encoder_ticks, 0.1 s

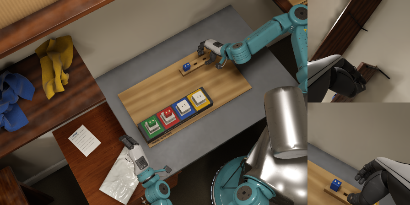R joints 107 58 -94 129 47 -82 107, 531 -220 995, 24 21 -95, 88 -45 13, 36, tips 15 21 124, 21 72 126, 5 72 126. L joints 59 87 -51 126 133 24 -57, 565 302 1143, 89 -25 -37, -32 23 -92, 0, tips 14 -41 123, 21 -51 125, 4 -50 125. Torso joints 245. Base. Camera 215 528 2421, 25 -29 -92, -83 -56 -4
3269,2705,980,3517,2586,1117,3264,36,15,21,124,21,72,126,5,72,126,2714,3033,1465,3479,3567,2318,1404,0,14,-41,123,21,-51,125,4,-50,125,245,0,0,2048

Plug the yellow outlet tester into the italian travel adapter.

3245,2807,978,3508,2575,1189,3180,36,15,21,124,21,72,125,5,73,126,2714,3033,1465,3479,3568,2318,1403,0,15,-44,123,21,-49,124,4,-50,125,245,0,0,2048
